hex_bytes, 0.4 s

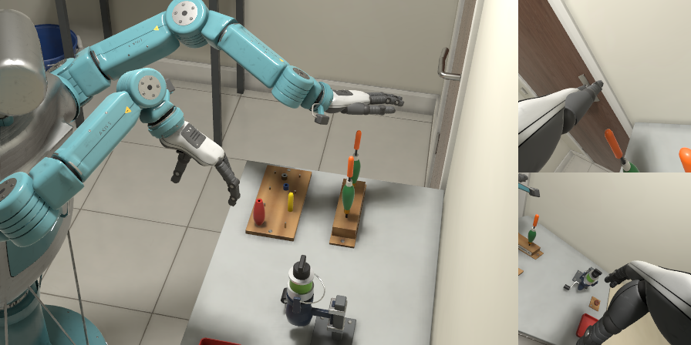R -90 1049 1155, 0 100 0, 91 0 -40, 96, tips 15 -12 123, 21 106 124, 4 106 125. L 243 1178 1470, 39 92 -7, -80 30 -52, 30, tips 56 -103 75, 27 -143 97, 4 -153 102. Camera 1374, 1 66 75, 100 -1 0

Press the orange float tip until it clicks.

8008008008008008000008008008008008008008008008008587F99DB9BC5A5961B00800800800800800800800800800
